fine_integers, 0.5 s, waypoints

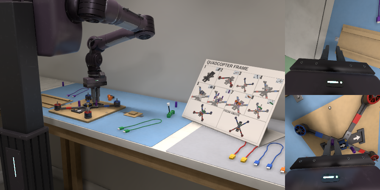R 349 -12 52, 0 0 -100, -91 42 0, 10. L 336 456 132, 29 25 -92, 4 -97 -25, 22. Base. Camera -895 -925 494, 86 44 -26, 46 -89 -1
34893,-1205,5240,-16822,26481,-2,1039,33623,45645,13176,-28529,-69,-4310,2241,0,0,0

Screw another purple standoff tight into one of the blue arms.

34783,-1293,5184,-5012,31001,65,37,33619,45626,13190,-28530,-72,-4308,2241,5,-4,0
